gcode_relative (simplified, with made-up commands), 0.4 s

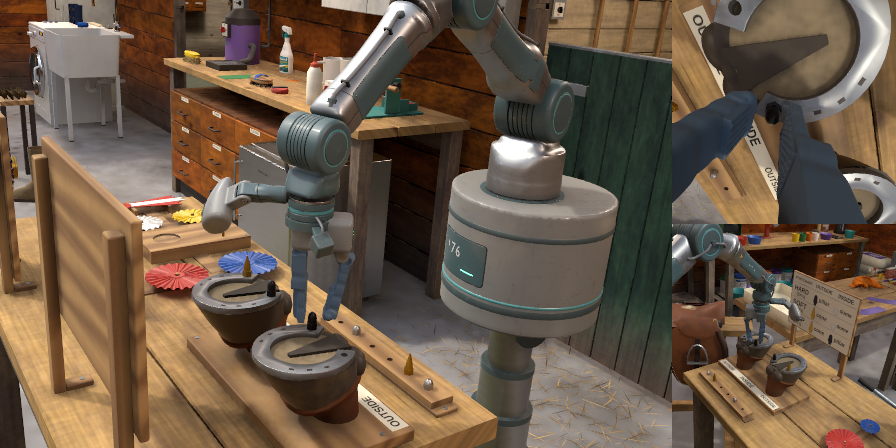R 634 298 146, 0 0 -100, 90 -44 0, 24. Base. Camera 1004 1180 622, -40 -85 -34, -91 40 5

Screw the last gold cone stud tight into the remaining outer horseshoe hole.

G91 G1 X-14.8 Y6.7 Z34.5 A-0.5 B-1.1 C44.0 S24.4
